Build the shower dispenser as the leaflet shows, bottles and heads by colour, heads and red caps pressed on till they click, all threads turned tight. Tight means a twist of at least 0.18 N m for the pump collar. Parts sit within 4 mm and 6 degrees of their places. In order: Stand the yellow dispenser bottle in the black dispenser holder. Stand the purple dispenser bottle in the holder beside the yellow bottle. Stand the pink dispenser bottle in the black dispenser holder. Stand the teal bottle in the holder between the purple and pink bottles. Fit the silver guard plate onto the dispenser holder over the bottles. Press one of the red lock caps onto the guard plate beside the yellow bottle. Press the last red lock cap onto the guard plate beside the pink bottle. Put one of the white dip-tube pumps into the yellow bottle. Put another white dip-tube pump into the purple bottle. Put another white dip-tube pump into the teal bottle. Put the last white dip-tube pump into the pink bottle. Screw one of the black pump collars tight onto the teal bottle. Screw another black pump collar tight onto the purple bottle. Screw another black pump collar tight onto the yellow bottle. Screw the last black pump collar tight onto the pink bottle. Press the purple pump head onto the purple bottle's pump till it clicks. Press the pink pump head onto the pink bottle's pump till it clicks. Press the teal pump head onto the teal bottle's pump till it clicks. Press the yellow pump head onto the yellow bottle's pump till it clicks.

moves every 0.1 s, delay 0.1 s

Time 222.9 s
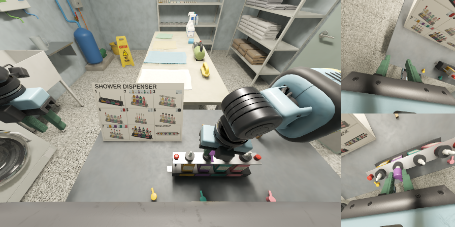C548 R532593289497600507599504486022e611533289 L410574299500600500599500517042e358534244 E500548

hold
R500508502
R500504502
R500500502
R500498501
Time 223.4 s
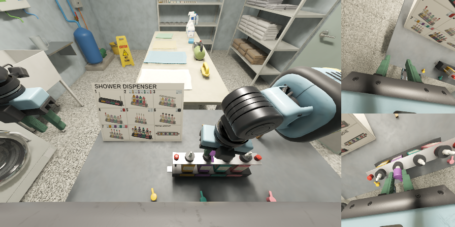C548 R532592288497600507599504486022e611533289 L410574299500600500599500517042e358534244 E500548

hold
R500498501
hold
hold
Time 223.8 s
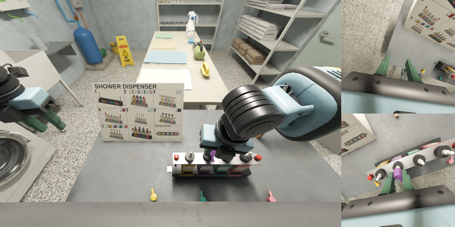C548 R532592288497600506599504486022e611533289 L410573299500600500599500517042e358534244 E500548

R499492500498500499500e498490500
R500485499496500498500e497487500
R500485498495500498500
R500490498496500499500
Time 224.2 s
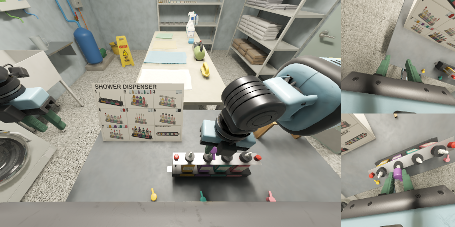C548 R532588288499600503599501486022e610530288 L410574299500600500599500517042e358534244 E500548

R500495499
R500499500
hold
R500500500
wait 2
R501504501502499499500
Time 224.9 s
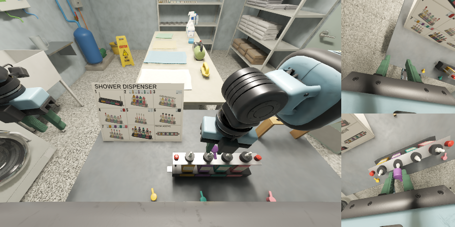C548 R532586288500600500599500486022e610529289 L410574299500600500599500517042e358534244 E500548

R501508503505498498500
R500510502504498498500
R500509500
R500505500
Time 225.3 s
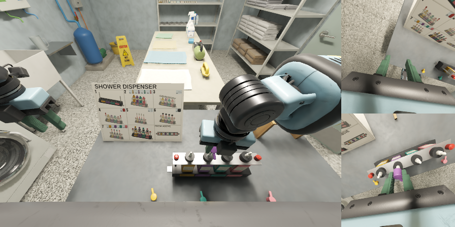C548 R532588289502600505599499488022e609529289 L410574299500600500599500517042e358534244 E500548

hold
hold
R500505500
R500509500
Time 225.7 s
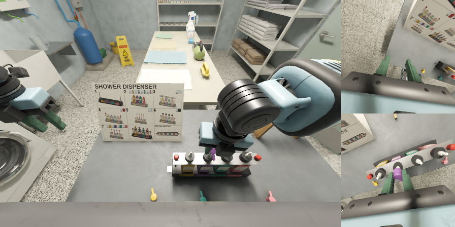C548 R532590289502600505599499488022e608530290 L410574299500600500599500517042e358534244 E500548

R500512500
R500516500
R501520500
R501522500
